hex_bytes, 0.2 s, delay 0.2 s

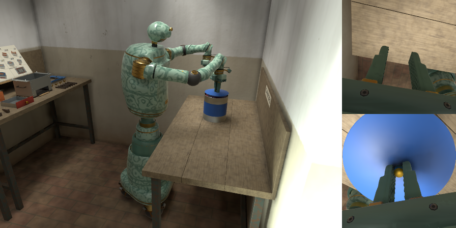R 327 506 1607, 0 100 0, 58 0 -82, 13. L 292 471 1930, 1 100 0, -27 0 -96, 33. Base. Camera 1537, 0 39 92, 100 -1 0

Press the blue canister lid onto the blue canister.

80480986A800800800FFF800800800800800800B3C800800800
